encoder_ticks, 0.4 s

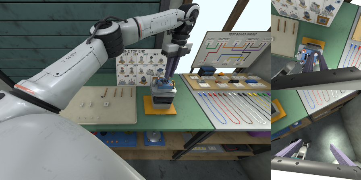R joints -28 129 46 102 -54 93 -142, 405 -302 299, 0 0 -100, 0 -100 0, 128. L joints 105 12 -94 46 -79 100 91, 600 131 231, 0 0 -100, 83 -56 0, 19. Torso joints 390. Base. Head 34 42. Camera 139 47 505, 62 42 -67, 56 -83 0
1734,3518,2571,3213,1432,3103,429,128,3248,2182,979,2576,1154,3183,3082,19,390,0,0,2048,2435,2525

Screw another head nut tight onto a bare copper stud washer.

1734,3518,2571,3212,1432,3103,429,128,3267,2178,929,2574,1198,3165,3567,0,390,0,0,2048,2435,2525
